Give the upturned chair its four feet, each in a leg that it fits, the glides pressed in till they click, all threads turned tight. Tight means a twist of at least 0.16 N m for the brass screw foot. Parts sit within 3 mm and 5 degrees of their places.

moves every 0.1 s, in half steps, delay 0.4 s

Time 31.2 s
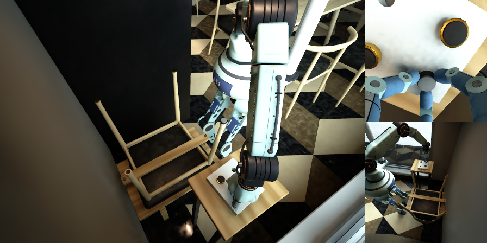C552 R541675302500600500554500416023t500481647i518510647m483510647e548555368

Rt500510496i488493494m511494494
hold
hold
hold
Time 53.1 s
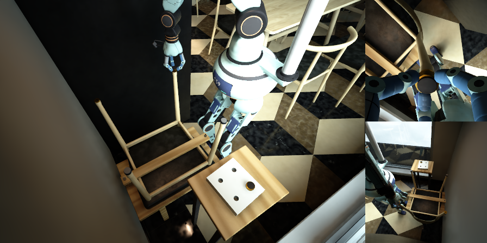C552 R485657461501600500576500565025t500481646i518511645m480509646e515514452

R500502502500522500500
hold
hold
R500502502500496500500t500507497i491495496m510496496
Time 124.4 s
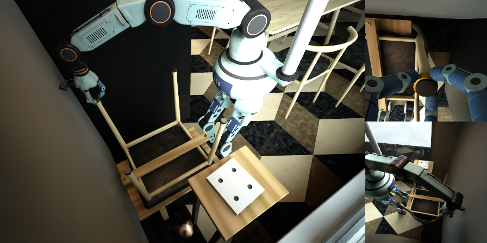C552 R396660409500600500492500600025t500480646i519503645m486517646e476571428

R502498500500494500500t500499500i500501500m499500500
R502494500t500497500i502502500m497501500
R502488502t500495500i503503500m496501500
R502480502500500500500t500485500i511511500m486504500
R500474500t500486500i513513500m484502500
R500466500i509510501
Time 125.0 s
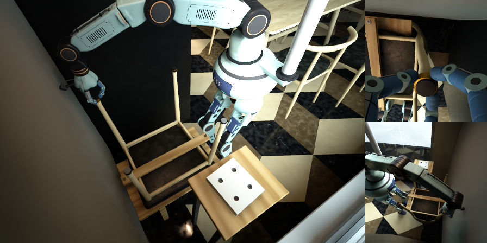C552 R396660409500600500489500599027t500479646i520504645m486519646e476571428

R500458500i504506501m493499500
R502452500
R504446500
R521444506
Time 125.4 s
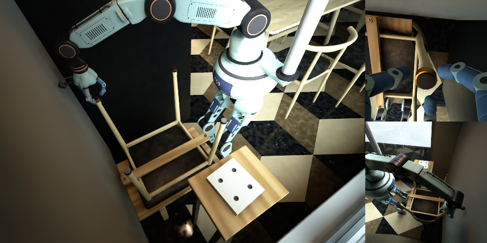C552 R396656409500600500489500599050t500466647i529513646m474521646e477568429

R543452510
R553464513
R551482513m500499500
R541492510
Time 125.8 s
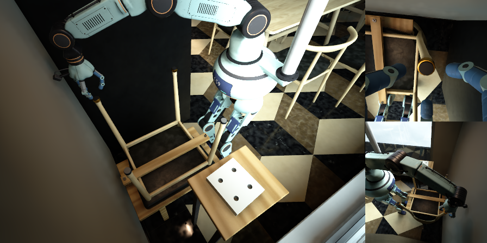C552 R396646409500600500489500599059t500463646i533518647m468520646e479563429

R529496507
R516498504
hold
hold
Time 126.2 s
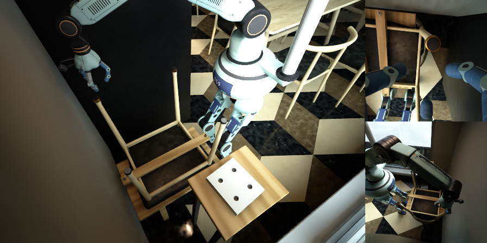C552 R407638412500600500489500599059t500463646i533519647m467519646e486546431

R500500500
hold
hold
hold
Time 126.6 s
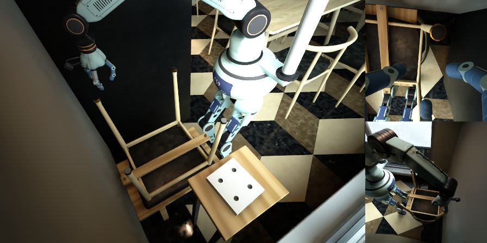C552 R411638413500600500489500599059t500463646i533519647m467519646e489541431

hold
hold
hold
hold
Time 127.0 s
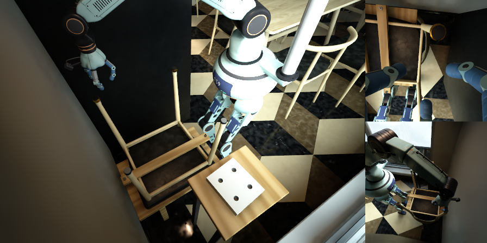C552 R411638413500600500489500599059t500463646i533519647m467519646e489541431

hold
hold
hold
hold
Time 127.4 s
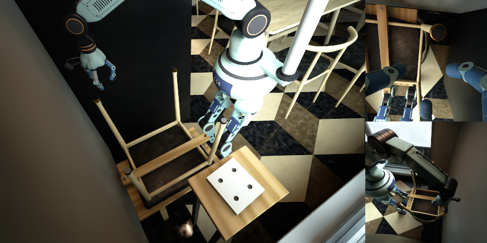C552 R411638413500600500489500599059t500463646i533519647m467519646e489542431

done
